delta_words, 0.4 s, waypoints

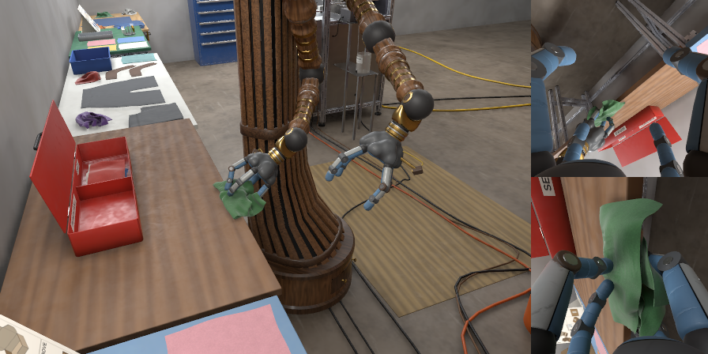R -135 735 1145, -78 56 -28, 62 58 -53, 33, tips 0 -26 177, 27 1 177, 2 27 177, -25 -1 177. L 232 608 960, -57 81 -15, 29 2 -96, 160, tips 0 89 179, 90 0 179, 0 -90 179, -90 0 179. Base. Camera 1599, -2 51 86, 100 3 0

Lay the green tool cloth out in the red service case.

R up 5 tipleft 1 close 17t500503499i494499498m498495498r503501499 L right 0 tipaway 0 close 1t500500500i501500499m500501500r500500499 B500500499
